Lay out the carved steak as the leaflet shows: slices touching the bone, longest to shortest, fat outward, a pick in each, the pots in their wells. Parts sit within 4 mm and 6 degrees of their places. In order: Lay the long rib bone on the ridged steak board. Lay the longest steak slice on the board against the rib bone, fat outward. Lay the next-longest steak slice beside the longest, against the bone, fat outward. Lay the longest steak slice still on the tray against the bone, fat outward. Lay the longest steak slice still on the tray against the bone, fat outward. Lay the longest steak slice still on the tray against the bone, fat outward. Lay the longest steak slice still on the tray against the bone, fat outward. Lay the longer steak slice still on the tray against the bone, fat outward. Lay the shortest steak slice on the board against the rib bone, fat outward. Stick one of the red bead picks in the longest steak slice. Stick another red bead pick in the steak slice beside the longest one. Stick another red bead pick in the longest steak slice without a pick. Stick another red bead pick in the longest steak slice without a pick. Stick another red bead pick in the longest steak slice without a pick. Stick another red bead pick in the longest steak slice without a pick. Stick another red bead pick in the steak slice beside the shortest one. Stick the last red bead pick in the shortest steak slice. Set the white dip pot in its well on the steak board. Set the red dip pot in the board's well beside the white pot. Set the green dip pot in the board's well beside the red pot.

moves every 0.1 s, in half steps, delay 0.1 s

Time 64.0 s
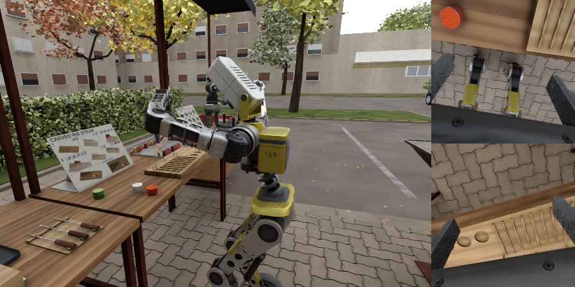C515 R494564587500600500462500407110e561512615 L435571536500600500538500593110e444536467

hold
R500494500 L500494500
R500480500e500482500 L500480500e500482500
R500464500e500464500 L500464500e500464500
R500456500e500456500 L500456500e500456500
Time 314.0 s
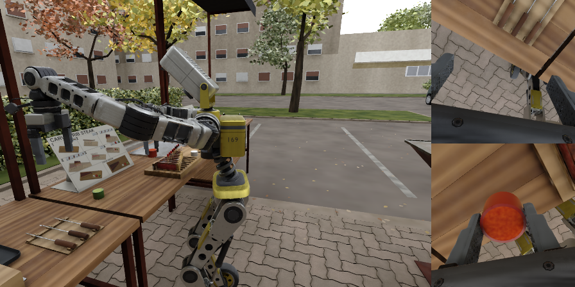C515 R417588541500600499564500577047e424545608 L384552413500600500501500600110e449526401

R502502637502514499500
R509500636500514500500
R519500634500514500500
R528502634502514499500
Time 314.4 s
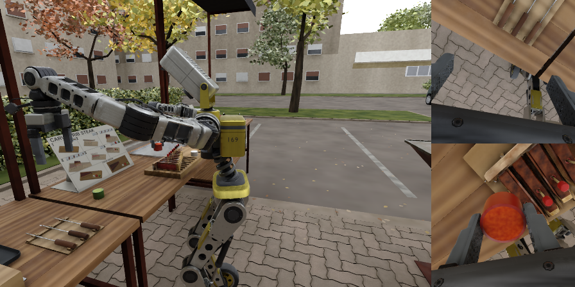C515 R418588570500600499571501570047e445547632 L383552413500600500501500600110e449526401

R536502631502512499500
R544500629502512499500
R552500627502514499500
R561500622500514500500
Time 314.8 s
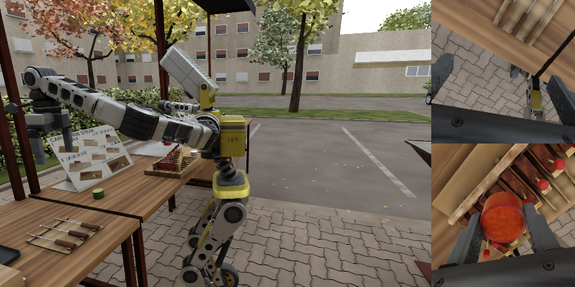C515 R426588598500600499578500563047e475547645 L384552413500600500501500600110e449526401

R568500618500514500500e643500496
R575498614502512499500e634506481
R579500609502512499500e625504470
R586500605502514499500e618502460
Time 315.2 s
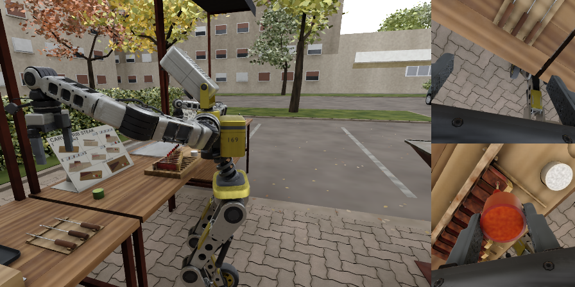C515 R442588624500600499583501555047e506547645 L384552413500600500501500600110e449526401

R589506599500512500500e606488451
R587518591500512500500e593486449
R573538576502510499500
R551564553502506499500
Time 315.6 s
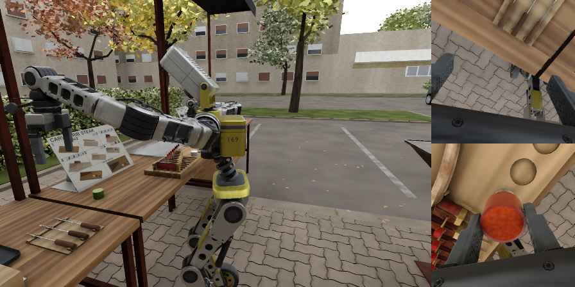C515 R460591644499600499588501547047e530545635 L384552413500600500501500600110e449526401

R530580531
R512584514502502499500e509508495
R504572502e499514503
R500554500
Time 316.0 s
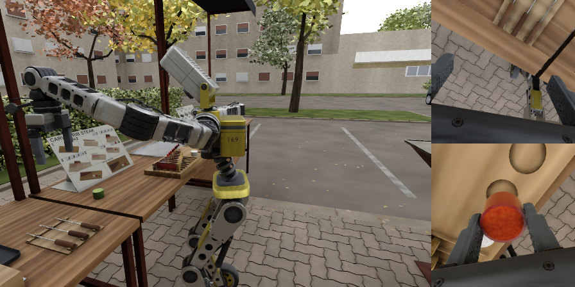C515 R466608650500600500589500545047e535546630 L384552413500600500501500600110e449526401

R500532500
R499514498
hold
hold
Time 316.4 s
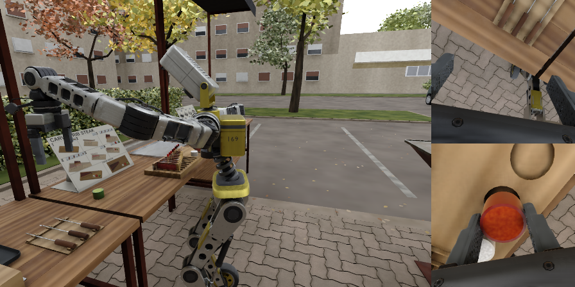C515 R466615650500600500589500545047e535547631 L384552413500600500501500600110e449525401

hold
R500508500
R498516501
R498518501
R500516500
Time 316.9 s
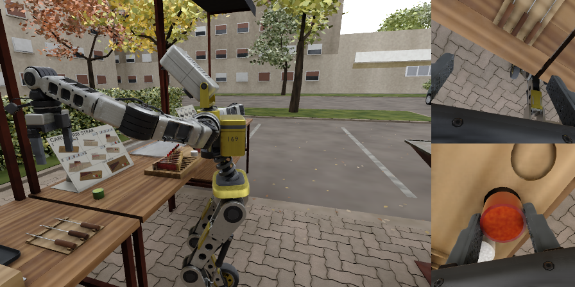C515 R466616650500600500589500545047e534547631 L384552413500600500501500600110e449525401

R502514499
R500512500
hold
hold
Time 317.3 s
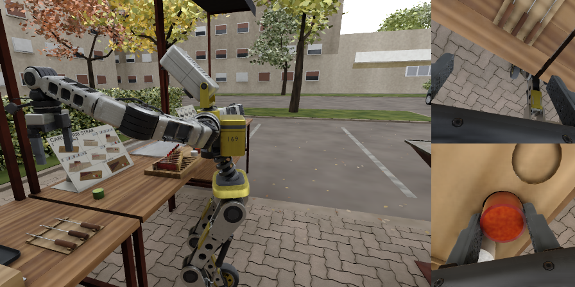C515 R466620650500600500589500545047e534547632 L384552413500600500501500600110e449525401

hold
R500500500498500501514
hold
R500500500500500500500
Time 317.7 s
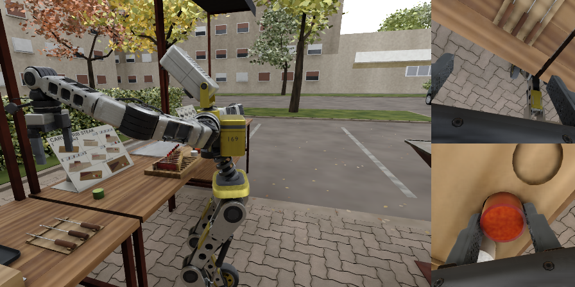C515 R466620650500600499589500545061e534547632 L384552413500600500501500600110e449525401

hold
R500492500
R500478500
R500458500e508500493 Le501500502
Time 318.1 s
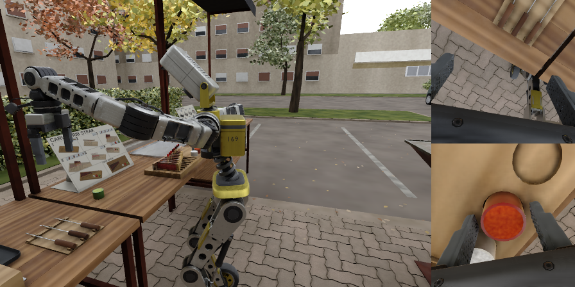C515 R466619650500600500589500545061e534547632 L384552413500600500501500600110e449525401

R499440498e509498492 Le501500502
R500440500e504498495
R500454500
R500472500
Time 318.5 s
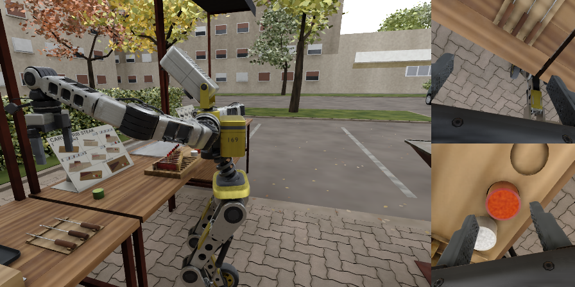C515 R466607650500600500589500545061e535547630 L384553413500600500501500600110e449525401

hold
hold
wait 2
B500500501
B500500511
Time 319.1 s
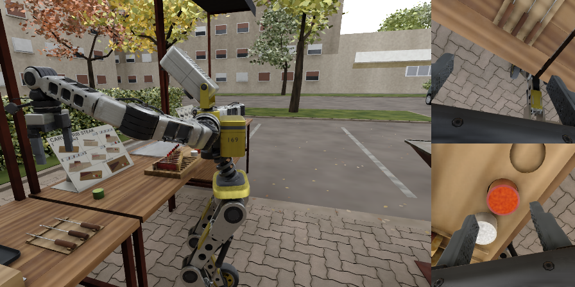C515 R466605650500600499589500545061e535546630 L384552413500600500501500600110e449525401

B500500528
R499500498 L501500497 B500500542
L502500496 B500500545
B500500536
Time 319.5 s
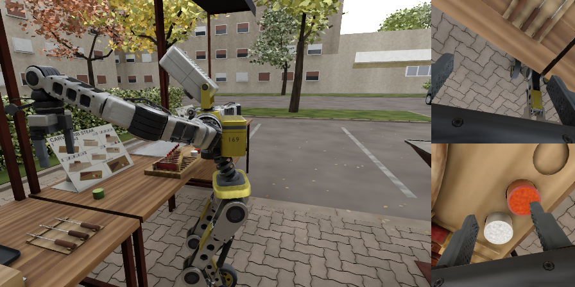C515 R456605647500600499586500552061e527546633 L391552405500600500494500600110e458525398

B500500518
R501500502 L498500504
hold
hold
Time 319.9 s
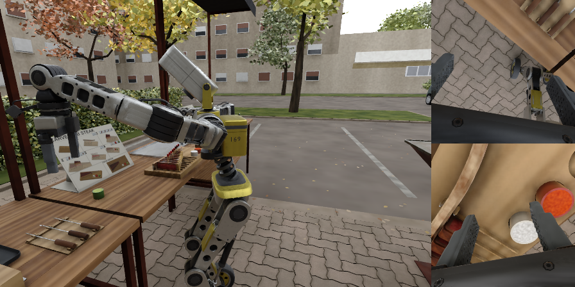C515 R448605644500600500582500557061e519546634 L399552398500600500487500599110e466525395

hold
hold
R499482498500500500507
R493462492
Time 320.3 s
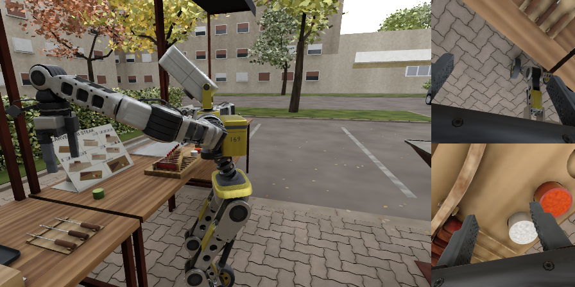C515 R448604644500600499582500557062e519546634 L399552398500600500487500599110e465525395

R478450469
R458448443500498500500
R440464419e435500531
R427486401500498500500e408506537
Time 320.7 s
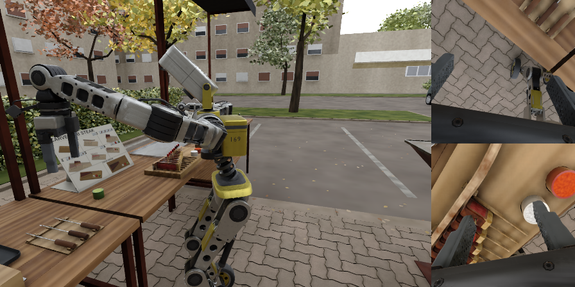C515 R442594635500600500582500558068e515545636 L399552398500600500487500599110e466525395

R422498392500496500500e391502535
R423500390e375502528
R424502387
R424500387498498501500
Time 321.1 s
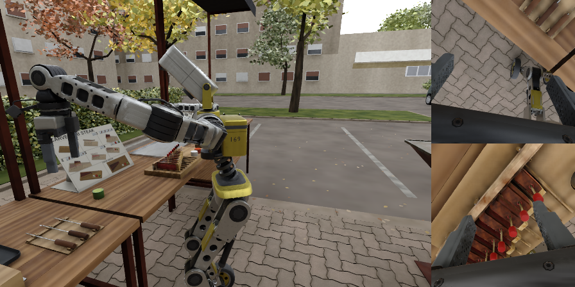C515 R425593612500600500580500559068e493545644 L399553398500600500487500599110e466525395

R425500389498496501500
R426500388
R428500387500498500500
R429500384500496500500e363508442
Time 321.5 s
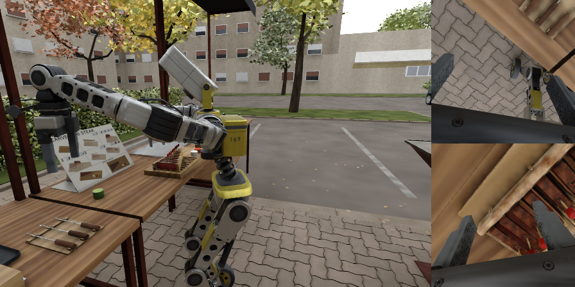C515 R409593588500600500579500561068e461548642 L399552398500600500487500599110e466525395

R431500383e374504429
R431500383499496503500e386502418
R433502384
R433500384498496501500
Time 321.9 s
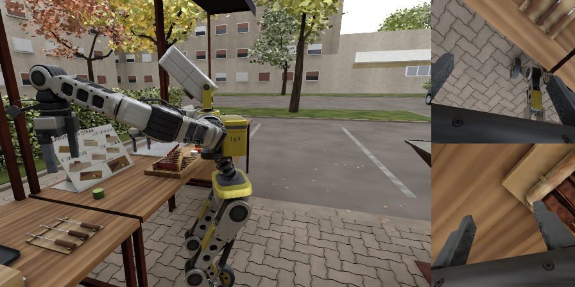C515 R394593562500600500578500563068e432550626 L399553398500600500487500599110e466526395

R434500381
R434500381
R436500380499496503500
R439500381
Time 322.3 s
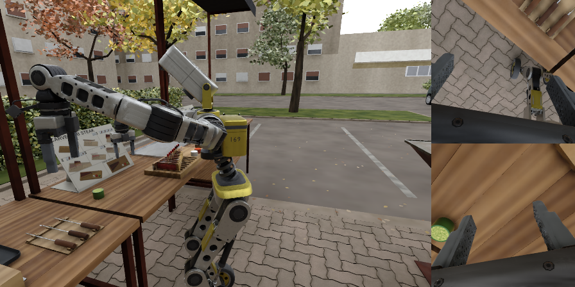C515 R380593537501600500577499564068e414550603 L399552398500600500487500599110e466525395

R439500381499496503500
R440504383
R444520391
R453540407499498503500
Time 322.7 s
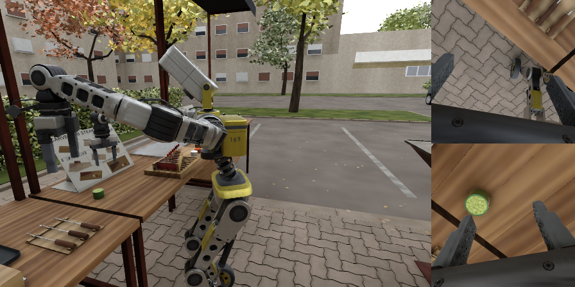C515 R367594511501600500575499566068e407548574 L399552398500600500487500599110e466525395

R468564440
R481576472499498503500
R490568494
R496546500
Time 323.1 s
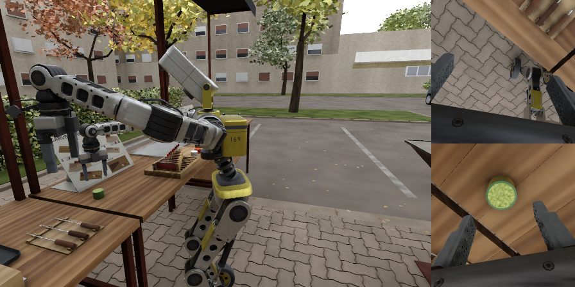C515 R362607499500600500575500567068e408552555 L399552398500600500487500599110e466526395

R498524501
hold
hold
hold
R498516501
